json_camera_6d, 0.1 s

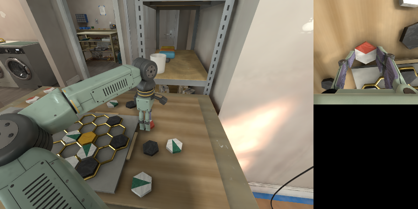R -43 78 578, 0 82 57, -22 56 -80, 57. Base. Head 8 35. Camera 431, 0 -82 -57
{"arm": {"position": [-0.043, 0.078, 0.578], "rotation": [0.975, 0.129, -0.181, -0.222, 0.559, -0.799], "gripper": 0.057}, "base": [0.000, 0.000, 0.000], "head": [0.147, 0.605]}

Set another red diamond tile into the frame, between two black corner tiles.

{"arm": {"position": [-0.046, 0.070, 0.569], "rotation": [0.973, 0.134, -0.187, -0.230, 0.558, -0.797], "gripper": 0.049}, "base": [0.000, 0.000, 0.000], "head": [0.147, 0.605]}
